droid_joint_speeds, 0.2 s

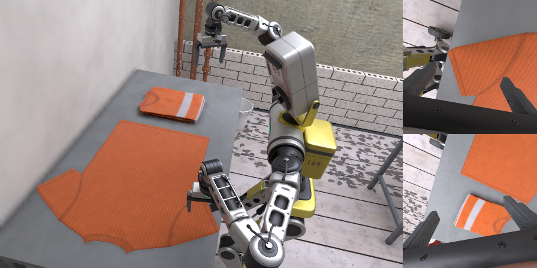R joints 153 35 -125 80 -44 107 -93, 403 -233 1241, 0 0 -100, 79 62 0, 110. L joints 72 82 -71 139 91 -93 -26, 278 282 925, -3 -1 -100, 99 13 -3, 110. Torso joints 378. Base. Camera 252 906 1778, 10 -77 -63, -97 -20 10

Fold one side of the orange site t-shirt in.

[0.00, 0.01, 0.00, 0.03, 0.00, -0.02, 0.01, 0.00, 0.00, -0.22, -0.09, 0.16, -0.22, 0.01, -0.10, 0.00, 0.008, 0.000, 0.000, 0.00]
